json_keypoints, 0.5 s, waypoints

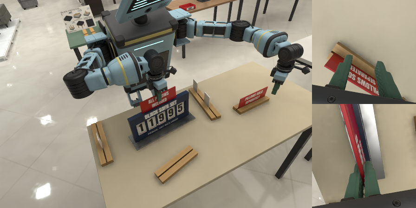R 394 -83 223, 0 -1 -100, 100 9 0, 4. L 583 497 144, 0 0 -100, 42 -91 0, 40. Base. Camera 1041 -327 811, -70 25 -67, 43 90 -12
{"right": {"points": [394.0, -81.5, 342.6, 381.8, -83.6, 222.6, 406.1, -81.5, 222.6]}, "left": {"points": [583.5, 497.0, 264.2, 595.6, 469.7, 144.2, 570.5, 524.3, 144.2]}, "base": [0.0, 0.0, 0.000]}

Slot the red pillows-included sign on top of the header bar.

{"right": {"points": [394.8, -83.7, 340.2, 367.4, -85.8, 220.3, 421.6, -81.1, 220.2]}, "left": {"points": [583.1, 497.1, 264.3, 595.3, 469.8, 144.2, 570.1, 524.4, 144.3]}, "base": [-0.9, -0.1, 0.000]}
